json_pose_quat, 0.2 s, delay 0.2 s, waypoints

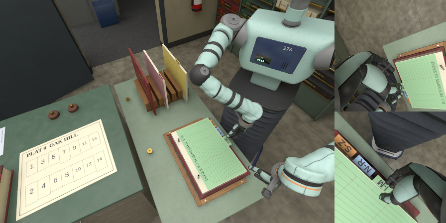R 333 -20 900, 66 -38 -65, -56 33 -76, 23, tips 12 22 105, 17 57 105, 4 57 104. L 545 127 1109, -20 -76 -62, 18 -65 74, 30, tips 12 -18 104, 17 -60 105, 3 -60 105. Base. Camera 860 62 1736, -45 -43 -78, -60 80 -9
{"right": {"position": [0.333, -0.020, 0.900], "rotation": [0.208, -0.453, 0.788, -0.362], "gripper": 0.023, "thumb": [0.012, 0.022, 0.105], "index": [0.017, 0.057, 0.105], "middle": [0.004, 0.057, 0.104]}, "left": {"position": [0.545, 0.127, 1.109], "rotation": [0.417, 0.898, 0.040, -0.130], "gripper": 0.030, "thumb": [0.012, -0.018, 0.104], "index": [0.017, -0.060, 0.105], "middle": [0.003, -0.060, 0.105]}, "base": [0.000, 0.000, 0.000]}

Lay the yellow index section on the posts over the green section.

{"right": {"position": [0.329, -0.018, 0.924], "rotation": [0.197, -0.458, 0.797, -0.341], "gripper": 0.021, "thumb": [0.013, 0.022, 0.105], "index": [0.017, 0.056, 0.106]}, "left": {"position": [0.546, 0.127, 1.109], "rotation": [0.416, 0.899, 0.040, -0.130], "middle": [0.004, -0.061, 0.105]}, "base": [0.000, 0.000, 0.001]}
